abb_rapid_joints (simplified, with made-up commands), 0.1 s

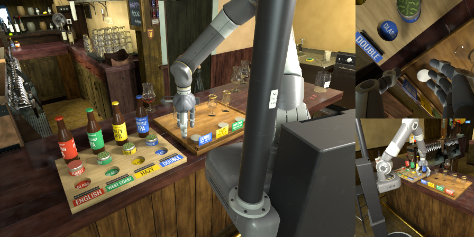R joints 27 33 50 119 -51 51 56, 505 117 95, 1 -1 -100, 92 -39 1, 68, tips 0 -47 175, 30 45 178, 0 45 178, -30 45 178. Torso joints 987. Base. Camera -376 403 622, 85 -25 -46, -29 -95 -4
MoveAbsJ [26.7,33.1,49.6,119.5,-51.0,51.3,56.0], v10, fine, tool0;
g_MoveTo 68.1;
Set_thumb [0.0,-46.6,175.4];
Set_index [30.3,44.7,178.1];
Set_middle [0.0,44.8,178.1];
Set_ring [-30.3,44.7,178.1];
Set_torso [986.9];
Set_base [0.0,0.0,0.0];

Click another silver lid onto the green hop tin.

MoveAbsJ [29.5,32.5,47.1,119.0,-49.1,50.5,58.4], v300, fine, tool0;
g_MoveTo 67.3;
Set_thumb [0.0,-46.1,175.3];
Set_index [30.3,44.6,178.2];
Set_middle [0.0,44.5,178.0];
Set_ring [-30.3,44.6,178.2];
